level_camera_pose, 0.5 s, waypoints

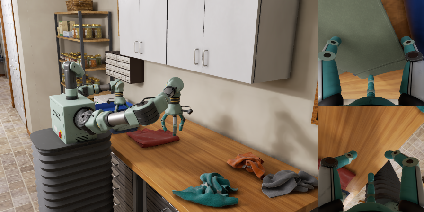R 79 555 1471, 0 100 0, -84 0 -55, 74, tips 0 -45 146, 39 22 146, -39 22 147. L -290 721 2230, 8 99 -13, -54 15 83, 142, tips 0 82 147, 71 -41 146, -71 -41 146. Base. Camera 765, 0 28 96, 100 -1 0
R520639618500600500416500445074t500500500i500500500m500500500 L427680808508599487446515583142t500500500i500500500m500500500 B500500500

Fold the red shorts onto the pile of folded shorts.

R520639618500600501416500445074 L430680809509599487446515583142t500498500
